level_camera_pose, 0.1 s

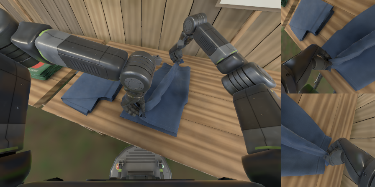R 239 389 512, 43 90 -11, -68 40 61, 0, tips 18 39 124, 18 57 125, 3 49 126, -12 47 122, -28 49 109. L 5 370 172, 40 88 -26, 73 -47 -49, 0, tips 14 -42 125, 22 -56 126, 5 -55 126, -13 -47 121, -28 -49 109. Base. Head 0 47. Camera 1261, 0 83 56, 100 0 0
R560597378543590489432540561000t500500500i500500500m500500500r500500500l500500500 L501593293540588474573453451000t500500500i500500500m500500500r500500500l500500500 B500500500 E500500

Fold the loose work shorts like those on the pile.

R556601379549586488429547553000t503537478i501480491m503487493l500501500 L497599294548583472571444458000t506459476i497524489m500513493r500500501 E501500
